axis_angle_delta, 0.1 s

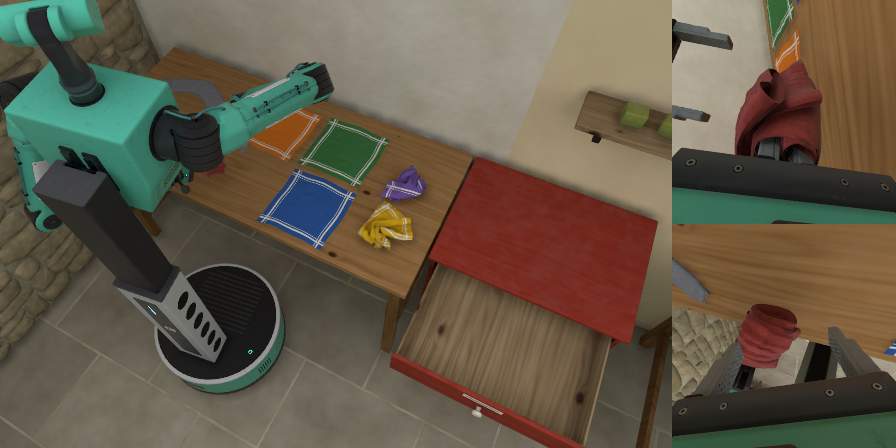R 443 -26 999, -23 37 -90, 5 -92 -39, 94. L 389 52 927, 80 -52 -29, -14 32 -94, 8. Base. Camera -537 -849 2385, 48 20 -85, 34 -94 -4

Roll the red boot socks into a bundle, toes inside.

right position: -0.1 -0.3 0.3; rotation: -0.04 -0.25 0.97 5.7
left position: 0.1 0.0 0.0; rotation: 0.80 -0.54 -0.27 9.3; gripper: 0.9
base: 0.0 0.0 0.0
